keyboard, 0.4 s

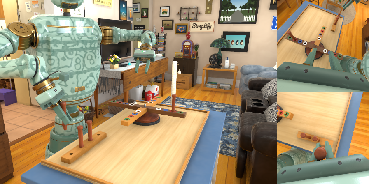R -245 296 693, 48 88 1, 5 -1 -100, 15. L 17 199 1122, -19 74 -65, -96 0 28, 42. Base. Camera 1230, 0 27 96, 100 -1 0

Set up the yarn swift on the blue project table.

R> d27 r6 w85 q10 x15
